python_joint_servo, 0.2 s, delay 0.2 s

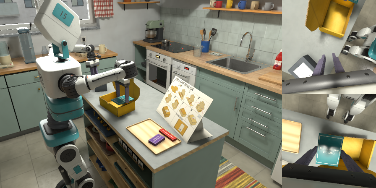R joints 105 23 -105 101 -78 79 -111, 430 -66 121, 0 -1 -100, -11 99 -1, 99. L joints 120 74 -112 122 -74 83 -8, 370 286 162, 3 -17 -98, -82 -57 8, 30. Torso joints 398. Base. Camera -203 -1300 808, 49 76 -43, 84 -54 0
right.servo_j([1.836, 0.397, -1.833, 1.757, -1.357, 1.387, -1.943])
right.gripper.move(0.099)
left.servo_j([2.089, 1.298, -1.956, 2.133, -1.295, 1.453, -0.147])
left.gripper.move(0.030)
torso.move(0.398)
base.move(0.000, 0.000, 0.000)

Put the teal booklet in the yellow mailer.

right.servo_j([1.804, 0.120, -1.787, 1.560, -1.334, 1.391, -1.881])
right.gripper.move(0.089)
left.servo_j([2.090, 1.298, -1.955, 2.132, -1.291, 1.454, -0.149])
torso.move(0.396)
